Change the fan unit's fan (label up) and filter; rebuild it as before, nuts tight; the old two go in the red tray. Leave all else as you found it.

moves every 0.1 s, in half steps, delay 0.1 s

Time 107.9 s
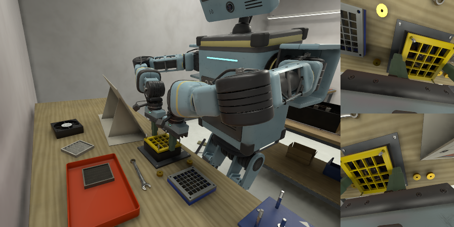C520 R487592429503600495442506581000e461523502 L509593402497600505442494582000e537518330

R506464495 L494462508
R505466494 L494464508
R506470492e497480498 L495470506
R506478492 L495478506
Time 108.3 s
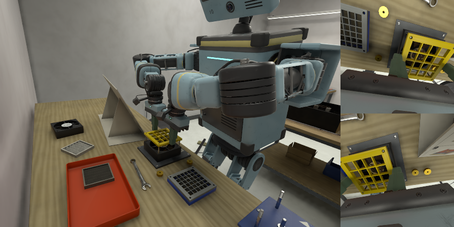C520 R487586429503600495442506582000e461519503 L509586402497600505442494582000e537514329

R506486492 L495486506
L494492508
hold
R505498494 L494496508
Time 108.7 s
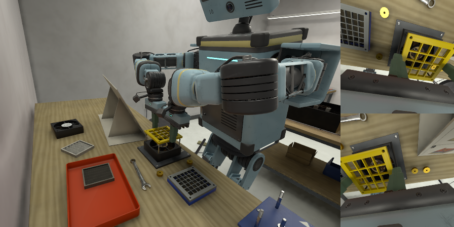C520 R488583429503600495442506582000e460517503 L509584402497600505442494581000e537512329

hold
L495496506
R508494489 L498494503
R512492484 L502490497
R520490470 L509486484
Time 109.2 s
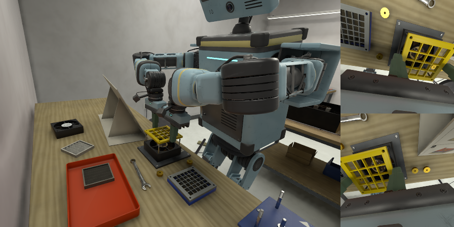C520 R488583428504600495442506581000e460517502 L509583401497600505442494581000e538511328

R529488454 L518486469
R536490437 L527490450e547484453
R544494426 L533494438
R548496421 L538496434
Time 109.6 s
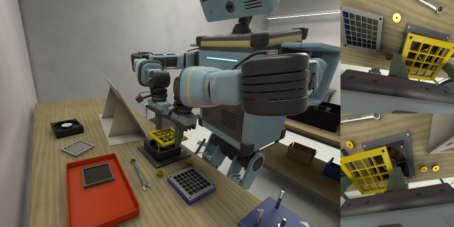C520 R493581419504600495442506581000e460517493 L514582392497600505442494581000e544509321

R549498419 L540498432503502502500
R549498419e519502413 L538500434
R549500419496502499500e524502413 L538502434
R547508423e526508420 L537508436
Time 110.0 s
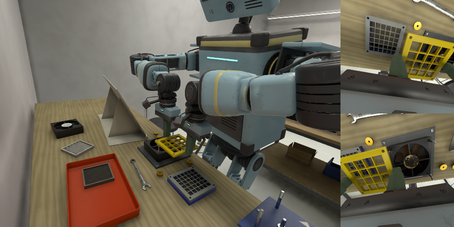C520 R502581403504600496443506582000e462518474 L523582376497600505443494582000e560508309

R546522427 L534522440
R540534432 L530536445
R538546438 L528548451
R536550444 L525552459
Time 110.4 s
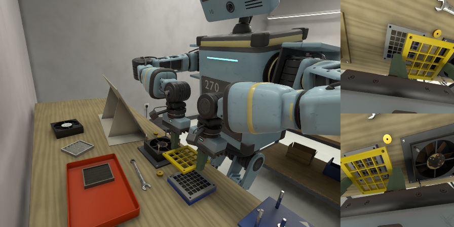C520 R511589388504600496443506582000e470524456 L532589361497600505443494582000e581512301

R531548451 L520548465e540514492
R524540463 L514540478
R516532475 L505532489
R512522484 L500524497
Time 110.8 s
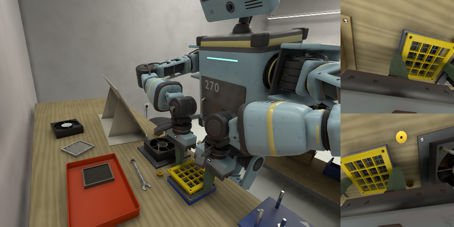C520 R515597381504600496443506582000e475528450 L536598355497600505443494582000e587514300

R507516490 L498516503
R508510493 L497510508
R508506493
L495500506
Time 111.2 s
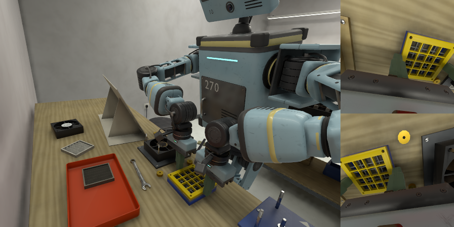C520 R515601381503600495443506582000e476531449 L536601354497600505443494582000e588516300

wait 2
R504500495 L496500505
R502500497 L498500503
R500500500 L500500500
R498500503498500499500 L504500495
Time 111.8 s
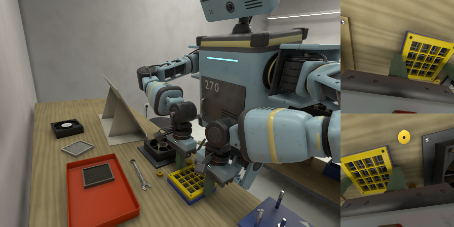C520 R515601381504600495443507582000e476531450 L536601354496600506443493582000e588516300

R495498506 L505500494
R495498506e495492506 L504500495
R498500503
L501500498
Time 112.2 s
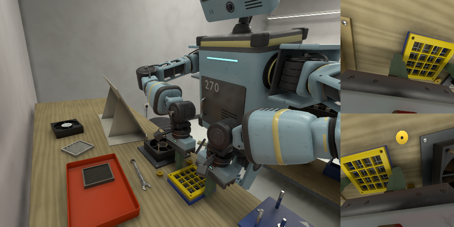C520 R515600382504600494443507582000e475530451 L537601353496600506443492582000e590516300

hold
hold
R500492500 L499494502
R498482503 L498484503
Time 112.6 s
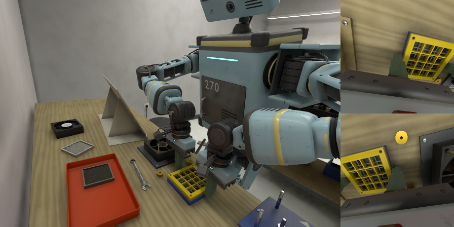C520 R515601382504600494443507582000e475530451 L537601353496600506443492582000e590516300

R492466511 L491474516498496499500
R485452524500502500500 L482466531498490499540
R475440541502504501500 L467462552498484499540
R466436557 L456464570498478499540
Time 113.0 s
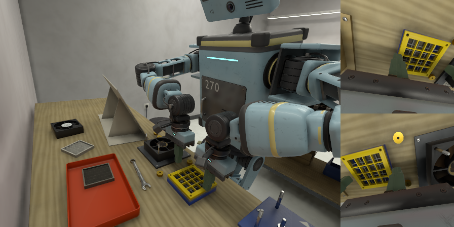C520 R512592386504600494444507583000e471525456 L534595358496600505439493579012e583514301

R458444571503504500500e460458568 L450464582498474499540e392492533
R452456579504504501500e463462577 L446466587498472499529e387490543
R449472587503504502500e468474588 L445466589498470499500
R447482593503504502500e474482600 L447470590500470497500
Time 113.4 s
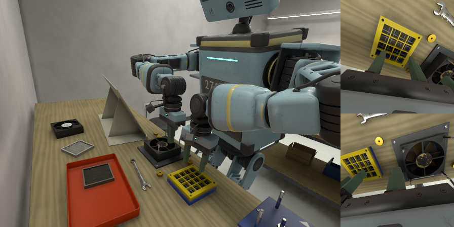C520 R504582399503600495446506584000e464518468 L525588373496600503426495568062e565513307

R446488594504504501500e480484605 L446474591500470497500
R444488593503504500500e488484608 L446480591498470499500
R444490593503506500500e494486610 L446490591498472499500
R446490594503506502500e503486611 L446496591498472499500
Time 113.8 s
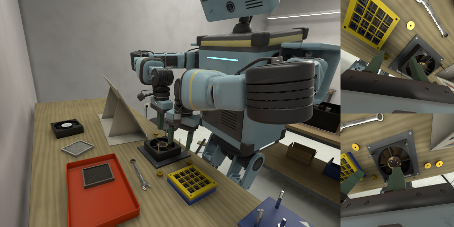C520 R493578419502600497448504586000e460515491 L513583393498600501413497549063e543512322

R446490594503504502500e511486610 L449506584500472497500
R444490593503504502500e520486609 L456518574500472497500
R448492588504504501500e526490600 L468534554498474499500
R452490579e529488588 L478538533500480500500
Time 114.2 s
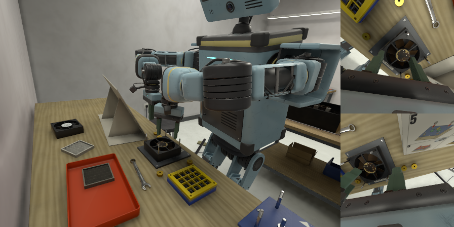C520 R480576440501600498452502588000e462512515 L502584411500600500404500529063e529515340

R464494560502502501500 L489532515500486500500
R476496539502504501500 L498524503500492500500
R489496519 L501512498
hold
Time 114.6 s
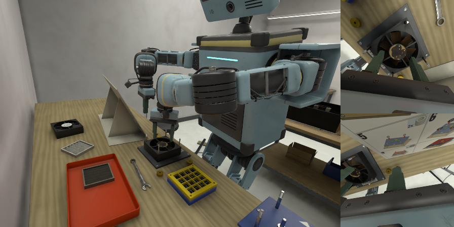C520 R472574454500600500454500589000e468510531 L499591416501600499402501518063e527520346

hold
hold
L498506499
L498512499502500501500
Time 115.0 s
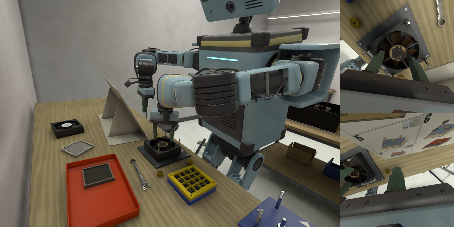C520 R472574455500600500454500589000e468510531 L499591416500600500402500518063e527520346

L497522500
L497526500
L498524499
L498516499
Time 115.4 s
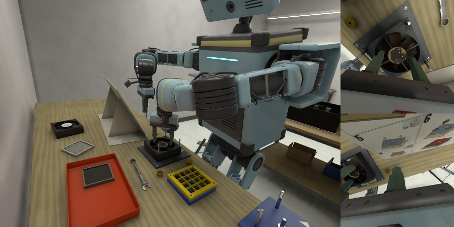C520 R472574455500600500454500589000e468510531 L499596416500600500402500518063e527522346

L500508500
hold
hold
L500500500500498500476
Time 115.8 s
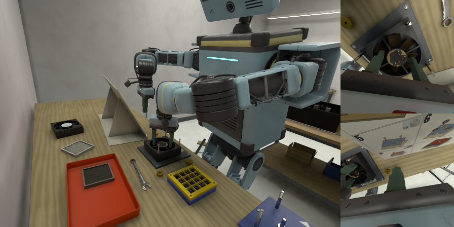C520 R472574455500600500454500589000e468510531 L499598416500600500402500518063e527524346

hold
L500500500500500500500
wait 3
L500494500
L500488500
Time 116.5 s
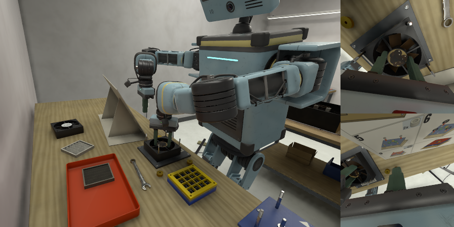C520 R472574455500600500454500589000e468510531 L499598416500600500401500517049e527524346

L500476500
L500466500
L500456500
L500448500
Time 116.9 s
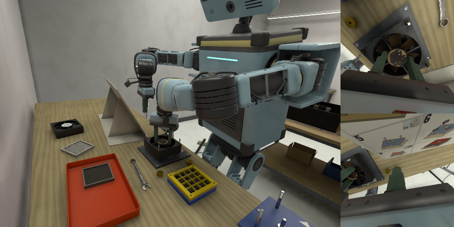C520 R472574455500600500454500589000e468510531 L499593416500600500402500517049e527521346

L500446500
L500448500
L500456500
L500462500
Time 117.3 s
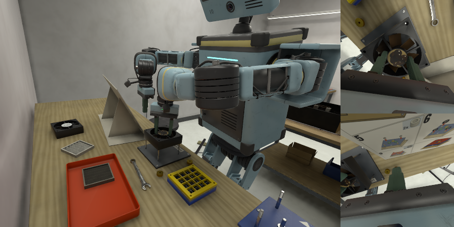C520 R472574455500600500454500589000e468510531 L499582416500600500402500517049e527515345

L500474500
L500484500
L500492500
hold
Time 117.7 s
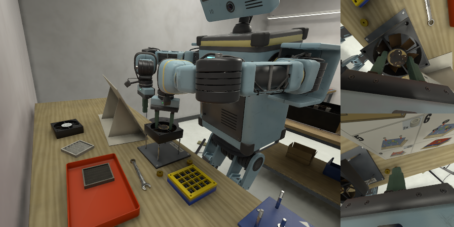C520 R472574455500600500454500589000e468510531 L499577416500600500402500517049e527512344

hold
L496494495
L491490486
L482488467500502500500
